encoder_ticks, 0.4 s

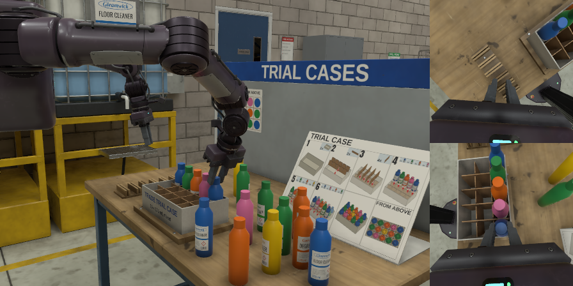R joints 92 25 -115 72 -47 28 -133, 567 -55 968, -6 45 -89, 99 14 0, 25. L joints 111 71 -123 103 -64 4 -93, 487 357 1017, 17 -12 -98, -57 -82 0, 18. Torso joints 834. Base. Camera 73 -1027 1290, 44 88 -19, 89 -45 1
3091,2331,737,2871,1512,2368,539,25,3312,2857,649,3221,1322,2095,987,18,834,0,0,2048

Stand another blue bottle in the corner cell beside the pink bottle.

3091,2331,736,2870,1511,2369,538,38,3312,2856,649,3220,1322,2095,987,18,834,0,0,2048
